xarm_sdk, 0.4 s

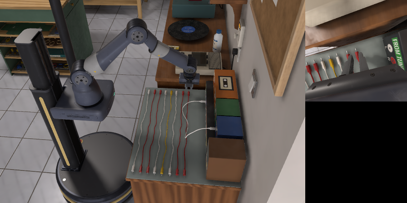R 602 187 53, -1 31 -95, 100 1 0, 18. Base. Camera 614 -1123 1154, -13 72 -68, 99 13 -5
arm.set_servo_cartesian([602.3, 187.0, 53.2, -179.7, -18.2, 90.3])
arm.set_gripper_position(137)
base.move(0.0, 0.0, 0.0)

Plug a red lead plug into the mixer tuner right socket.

arm.set_servo_cartesian([601.8, 186.5, 23.3, -179.7, -18.2, 90.4])
